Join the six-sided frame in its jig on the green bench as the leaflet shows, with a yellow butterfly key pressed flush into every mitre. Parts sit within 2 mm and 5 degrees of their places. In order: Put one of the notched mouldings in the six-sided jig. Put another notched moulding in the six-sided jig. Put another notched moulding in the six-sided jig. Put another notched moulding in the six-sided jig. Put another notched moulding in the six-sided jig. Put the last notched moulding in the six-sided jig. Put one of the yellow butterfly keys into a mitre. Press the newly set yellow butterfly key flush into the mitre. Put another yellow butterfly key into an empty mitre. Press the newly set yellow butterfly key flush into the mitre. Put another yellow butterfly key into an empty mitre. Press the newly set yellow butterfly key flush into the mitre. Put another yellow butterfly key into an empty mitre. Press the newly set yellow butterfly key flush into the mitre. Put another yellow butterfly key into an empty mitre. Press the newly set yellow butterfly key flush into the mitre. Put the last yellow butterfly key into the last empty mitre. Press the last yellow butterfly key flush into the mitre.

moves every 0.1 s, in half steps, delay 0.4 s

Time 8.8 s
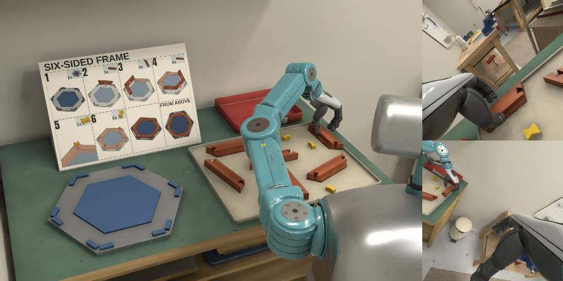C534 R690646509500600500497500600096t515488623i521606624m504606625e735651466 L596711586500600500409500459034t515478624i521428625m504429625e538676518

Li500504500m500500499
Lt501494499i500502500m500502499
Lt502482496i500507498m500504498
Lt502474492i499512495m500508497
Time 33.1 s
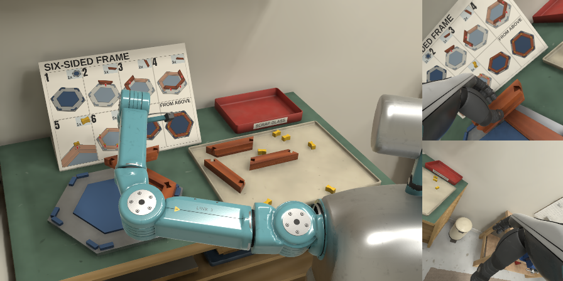C534 R690646509500600500497500600096t515488623i521606624m504606625e735651466 L453702536503600495541494409023t516472624i521434625m505433625e473677450

L488504497
L496500499
hold
hold
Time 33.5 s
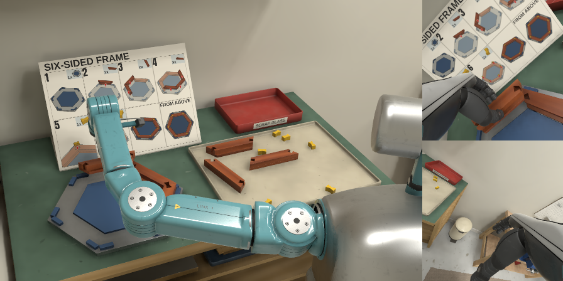C534 R690646509500600500497500600096t515488623i521606624m504606625e735651466 L439704534503600494538493408023t516472624i521434625m505433625e473677452

hold
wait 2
L500508498498502500500
L501516496498504498500
L502518492
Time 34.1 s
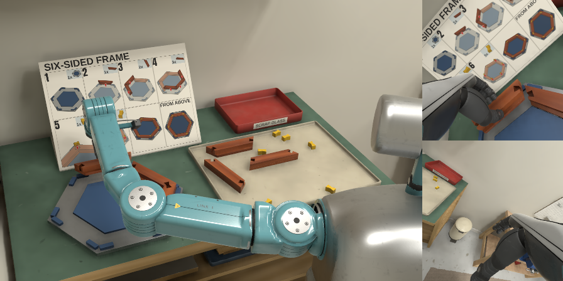C534 R690646509500600500497500600096t515488623i521606624m504606625e735651466 L437705533503600494538493408023t516472624i521434625m505433625e473677452

L504514491
L506512493
L505512497
L502510502
L499506504
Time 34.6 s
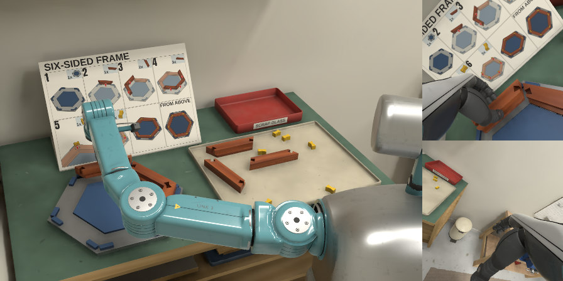C534 R690646509500600500497500600096t515488623i521606624m504606625e735651466 L437707533504600493536493407023t516472624i521434625m505433625e473677451

L500506502503502503500
L500508498509502504500
L501508496511500504500
L503506497510500502500
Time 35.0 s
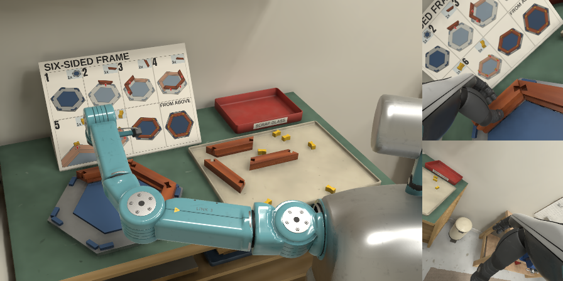C534 R690646509500600500497500600096t515488623i521606624m504606625e735651466 L438710532504600493537492407023t516472624i521434625m505433625e473679449

hold
hold
hold
Lt501487497i500508498m500504499
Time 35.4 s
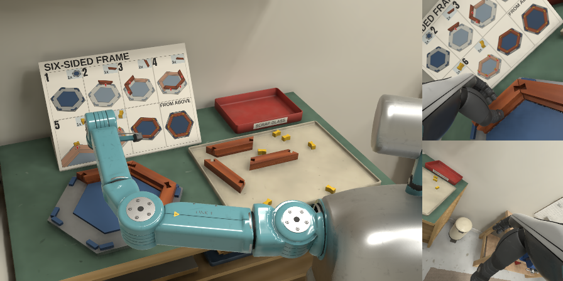C534 R690646509500600500497500600096t515488623i521606624m504606625e735651466 L438711532501600498536498407023t516472624i520434625m505434625e472680446

Lt499500500i500501500m500501500
Lt500501500i500499500m500499500
Lt500501500i500498500m500498500
Lt500501500i500498500m500498500
L498498500t500502500i500497500m500497500
L500490500t500508500i500493500m500493500
L504480501t500507500i500494500m500494500
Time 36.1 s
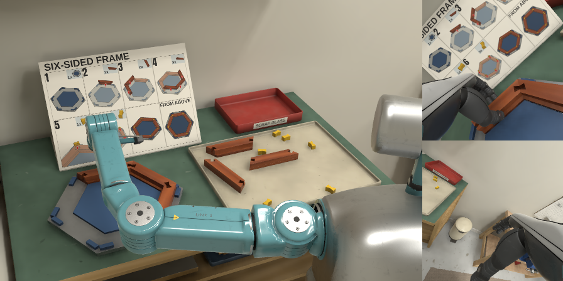C534 R690646509500600500497500600096t515488623i521606624m504606625e735651466 L438712532501600501536500407027t515474625i521433625m504433626e472681444

L517472506t500505500
L534468513500498502500t500501500
L558472525
L580480536
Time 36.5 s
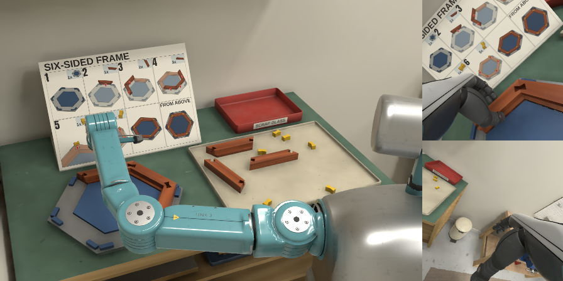C534 R690646509500600500497500600096t515488623i521606624m504606625e735651466 L438710532501600501536500407036t515479625i521427625m504427626e472681445

L594490541
L601496542
L603500543
L603502543
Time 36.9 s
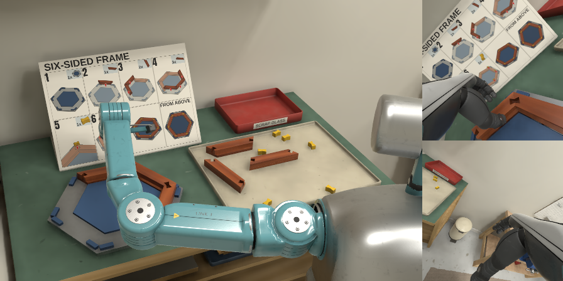C534 R690646509500600500497500600096t515488623i521606624m504606625e735651466 L447705535500600501537500407041t515481625i521425625m504425626e472680446

L603500543
L603500543e509476551
L603500543e512472558
L603498543500498500500e520472561
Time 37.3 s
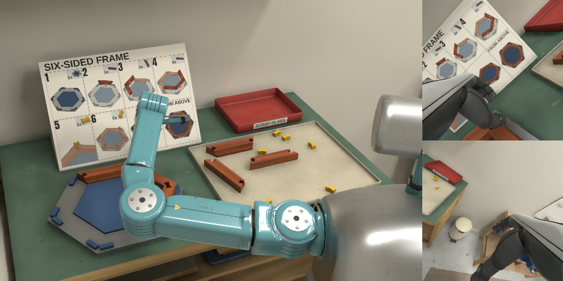C534 R690646509500600500497500600096t515488623i521606624m504606625e735651466 L471704546500600500537500407041t515481625i521425625m504425626e473677453

L603502543e525474567
L603502545
L600504540
L592510538
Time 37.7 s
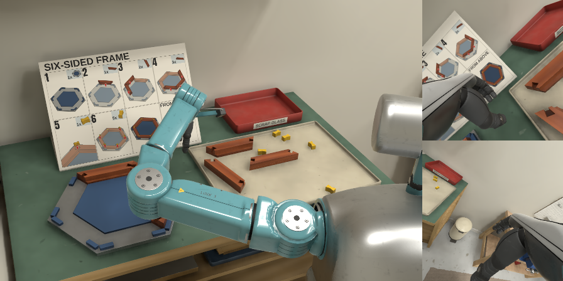C534 R690646509500600500497500600096t515488623i521606624m504606625e735651465 L490704553500600500537500407041t515481625i521425625m504425626e475673462

L577512533
L562514526e530488543
L541512517
L524508511
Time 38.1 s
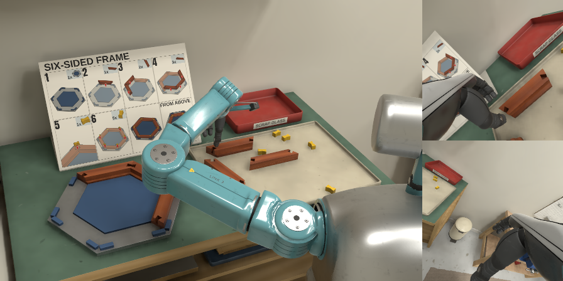C534 R690646509500600500497500600096t515488623i521606624m504606625e735651466 L512704562500600500538500407041t515481625i521425625m504425626e481668476

L511504504
hold
hold
hold
